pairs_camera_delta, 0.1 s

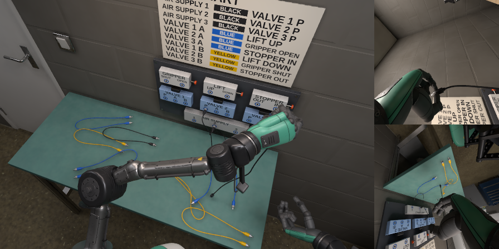R 335 255 849, -15 -81 57, -59 54 61, 29, tips 15 25 125, 24 69 126, 6 69 125, -10 41 66, -21 39 59. L 235 -26 655, 33 -57 75, -89 6 45, 1, tips 17 -35 106, 19 -57 107, 7 -45 62, -10 -43 56, -22 -42 51. Base. Camera 1104, -1 -59 -80

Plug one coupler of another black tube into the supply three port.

R: position x=+0 y=+0 z=+0 grip=+1 thumb thumb_x=+0 thumb_y=+0 thumb_z=+0 index index_x=+0 index_y=+0 index_z=+0 middle middle_x=+0 middle_y=+0 middle_z=+0 ring ring_x=+0 ring_y=+0 ring_z=+0 little little_x=+1 little_y=+0 little_z=-1 | L: position x=+5 y=-29 z=-44 rotation rx=+5.5 ry=+2.7 rz=+6.7 grip=-1 thumb thumb_x=+1 thumb_y=-8 thumb_z=-4 index index_x=+1 index_y=+9 index_z=-5 middle middle_x=+0 middle_y=+0 middle_z=+0 ring ring_x=+0 ring_y=+1 ring_z=+1 little little_x=+0 little_y=+0 little_z=+0
